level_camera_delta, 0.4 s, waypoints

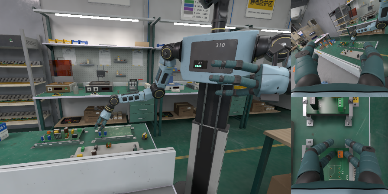R -319 447 867, -50 86 -11, -21 0 98, 25, tips 19 -21 131, 19 21 131, -19 19 131, -19 -19 131. L 204 47 377, -82 7 57, 54 43 72, 112, tips 19 66 131, 19 -66 131, -19 -66 131, -19 66 131. Base. Camera 500, 0 25 97, 100 -2 0

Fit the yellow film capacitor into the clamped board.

R500489501500500500497t500501500i500499500m500500500r500499500 L500500500 B500500500
